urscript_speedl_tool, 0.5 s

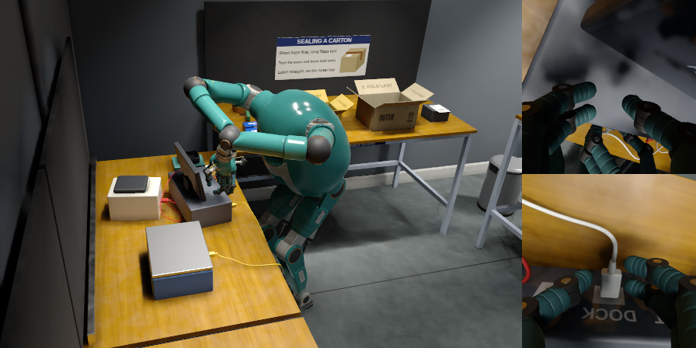R -110 998 1667, -12 99 -6, 54 1 -84, 28, tips 0 -23 145, 12 22 146, -12 22 146. L -138 922 1561, -25 94 24, -76 -34 55, 23, tips 0 21 146, 12 -20 147, -12 -19 147. Base. Camera 1050, 2 48 87, 100 -4 0

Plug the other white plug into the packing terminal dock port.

speedl(in_tool([-0.009, -0.103, -0.145, 0.00, 0.07, -0.05]), a=5) # right
rq_move(164) # right
set_thumb([0.000, -0.014, -0.001]) # right
set_index([0.000, 0.016, 0.000]) # right
set_middle([0.000, 0.015, 0.000]) # right
speedl(in_tool([0.014, 0.111, -0.162, 0.01, -0.08, 0.29]), a=5) # left
rq_move(208) # left
set_thumb([0.000, 0.000, 0.000]) # left
set_index([0.000, 0.000, 0.000]) # left
set_middle([0.000, 0.000, 0.000]) # left
set_base([0.000, 0.000, 0.000])
